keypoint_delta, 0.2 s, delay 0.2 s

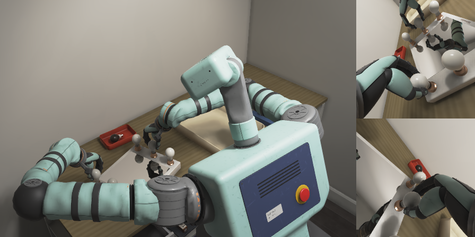R -132 906 1077, 0 100 0, -76 0 65, 29, tips 12 18 105, 17 60 106, 4 59 105. L -324 905 927, -1 100 -1, -39 -1 -92, 29, tips 13 -19 105, 18 -61 106, 3 -60 105. Base. Camera 995, -2 59 81, 100 4 0

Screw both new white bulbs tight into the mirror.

R498500498464501498538501502t502509499i500493499m500499500 L499499499488501536515500468t501493499i500507499m500504499
